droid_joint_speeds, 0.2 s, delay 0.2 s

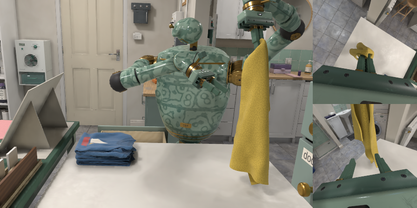R joints 91 9 -70 113 72 -67 55, 428 181 1128, 31 84 -44, 94 -34 1, 58. L joints 159 40 -112 87 155 -130 123, 496 295 1301, 36 23 -90, 60 -80 4, 3. Torso joints 276. Base. Camera 1472 258 1346, -92 -29 -26, -31 95 3

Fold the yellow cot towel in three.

[0.05, -0.14, 0.08, -0.35, 0.20, 0.25, -0.51, 0.58, 0.00, 0.00, 0.00, 0.00, 0.00, 0.00, 0.00, 0.96, 0.000, 0.000, 0.000, 0.00]
